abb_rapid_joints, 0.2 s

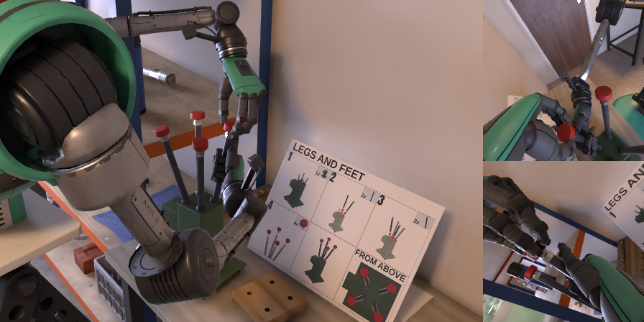R joints 17 14 -34 66 136 -41 -16, 486 46 318, -13 97 19, 98 16 -14, 0, tips 64 98 77, 23 44 56, 5 45 53, -13 44 53, -28 41 61. L joints 73 8 -68 48 97 -87 -60, 510 -16 393, -17 12 -98, 18 98 9, 30, tips 15 -25 124, 24 -69 125, 6 -69 125, -10 -41 59, -22 -39 53. Torso joints 438. Base. Camera -284 -741 897, 66 58 -48, 66 -75 1
T_ROB_R: MoveAbsJ [17.4,13.5,-33.6,65.7,136.4,-41.1,-15.9], vmax, fine, tool0;
T_ROB_R: g_MoveTo 0.0;
T_ROB_R: Set_thumb [63.9,97.7,76.8];
T_ROB_R: Set_index [22.9,44.2,56.1];
T_ROB_R: Set_middle [4.8,44.8,53.3];
T_ROB_R: Set_ring [-12.7,43.9,53.5];
T_ROB_R: Set_little [-28.4,41.3,61.1];
T_ROB_L: MoveAbsJ [73.0,7.6,-67.6,47.6,96.7,-86.7,-60.3], vmax, fine, tool0;
T_ROB_L: g_MoveTo 29.6;
T_ROB_L: Set_thumb [15.3,-24.8,124.3];
T_ROB_L: Set_index [23.9,-69.2,125.3];
T_ROB_L: Set_middle [6.0,-69.4,125.1];
T_ROB_L: Set_ring [-9.6,-41.0,58.5];
T_ROB_L: Set_little [-21.7,-39.3,53.3];
Set_torso [438.1];
Set_base [0.0,0.0,0.0];

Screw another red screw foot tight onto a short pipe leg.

T_ROB_R: MoveAbsJ [17.7,14.4,-34.5,66.8,135.5,-39.9,-15.1], vmax, fine, tool0;
T_ROB_R: Set_thumb [64.1,95.5,79.9];
T_ROB_R: Set_index [23.1,46.6,56.4];
T_ROB_R: Set_middle [4.8,47.1,51.7];
T_ROB_R: Set_ring [-13.0,45.7,52.2];
T_ROB_R: Set_little [-28.5,41.6,60.0];
T_ROB_L: MoveAbsJ [73.1,7.6,-67.6,47.6,96.7,-86.6,-60.2], vmax, fine, tool0;
T_ROB_L: g_MoveTo 33.2;
T_ROB_L: Set_thumb [15.3,-22.7,124.3];
T_ROB_L: Set_index [23.9,-71.3,125.3];
T_ROB_L: Set_middle [6.0,-71.8,125.1];
T_ROB_L: Set_ring [-9.8,-41.2,58.6];
T_ROB_L: Set_little [-21.5,-39.3,53.4];
Set_base [0.0,-0.1,0.0];
